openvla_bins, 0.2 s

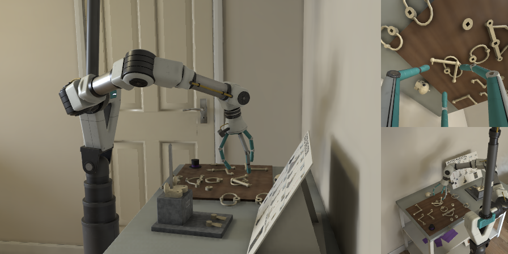R 199 145 1593, 22 91 35, -28 -28 92, 92, tips 0 -52 200, 46 26 200, -45 26 200. Camera 485, -3 -99 -16

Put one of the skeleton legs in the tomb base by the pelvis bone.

129 130 116 115 137 151 105 128 135 128 123 125 128 133 125 128
